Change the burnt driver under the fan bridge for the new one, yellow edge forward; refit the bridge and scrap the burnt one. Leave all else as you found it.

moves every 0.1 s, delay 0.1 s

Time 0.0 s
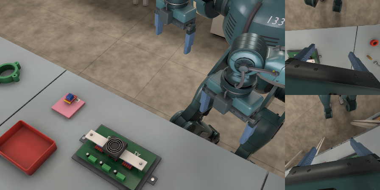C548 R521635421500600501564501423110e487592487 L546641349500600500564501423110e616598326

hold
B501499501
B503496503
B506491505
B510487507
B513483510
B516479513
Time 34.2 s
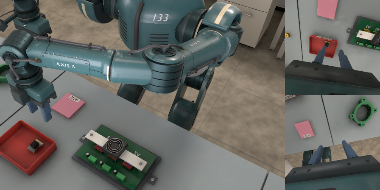C548 R415652432500600500416500555062e388609501 L431651364495600498583503445042e507603358

hold
hold
hold
hold
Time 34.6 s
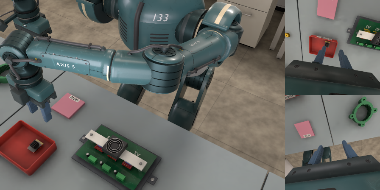C548 R415652432500600500416500555062e388609501 L431651364495600498583503445042e507603358

done
